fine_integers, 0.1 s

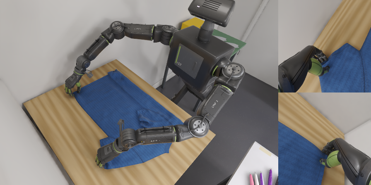R 624 -406 16, 0 0 -100, 100 8 0, 21, tips 15 29 125, 21 65 126, 4 65 125, -13 66 121, -27 68 110. L 681 86 16, 1 0 -100, -91 41 -1, 21, tips 15 -28 124, 21 -64 126, 4 -65 125, -13 -65 122, -28 -67 109. Base. Camera 802 416 875, -45 -51 -74, -79 61 6
62408,-40602,1621,-21319,-23040,64,2053,1469,2949,12480,2134,6468,12559,399,6538,12524,-1254,6637,12134,-2738,6806,10961,68064,8552,1576,-16993,26309,-30,2107,1482,-2837,12408,2087,-6372,12580,406,-6515,12495,-1265,-6470,12202,-2768,-6720,10913,0,0,0

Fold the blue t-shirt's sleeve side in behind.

61912,-40698,1253,-21325,-23042,61,1044,1469,3549,12480,2134,5868,12559,399,6037,12524,-1255,6237,12134,-2738,6206,10961,67612,8786,1051,-17016,26340,46,1385,1482,-3137,12408,2087,-5672,12480,406,-6115,12494,-1265,-5870,12202,-2768,-6220,10913,-7,-4,2
